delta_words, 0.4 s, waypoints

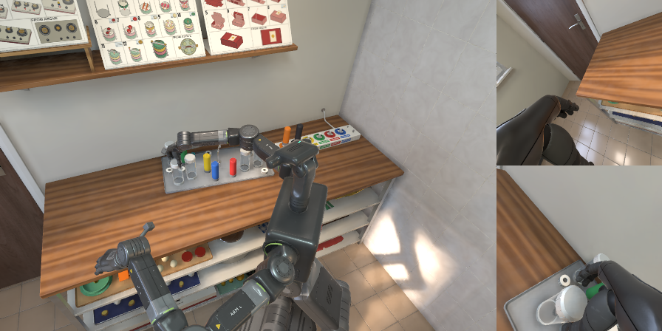R -339 1085 1199, 1 100 0, -65 1 76, 70, tips 15 4 125, 24 89 126, 7 89 126, -10 40 66, -21 39 59. L -381 956 509, 0 100 0, 95 0 -31, 96, tips 15 12 123, 21 -106 124, 4 -106 125, -13 -107 122, -28 -104 102. Base. Camera 2064, 3 68 74, 100 -4 0

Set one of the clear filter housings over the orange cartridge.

R down 8 close 2t500501500i500499500m500497500l500500500 L right 0 tipaway 0 B500500500
